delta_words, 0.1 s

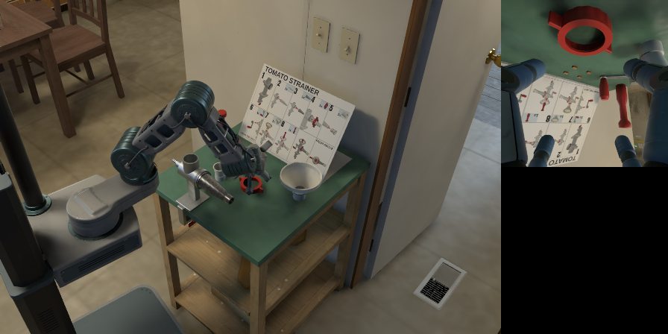R 8 1132 1333, 4 64 76, -68 -54 49, 129, tips 0 -74 158, 74 0 158, 0 74 157, -74 0 158. Base. Camera 2031, 0 66 75, 100 0 0

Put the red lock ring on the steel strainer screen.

R down 6 away 3 tipaway 0 open 1t500500500i500500500m500500500r500500500 B500500500
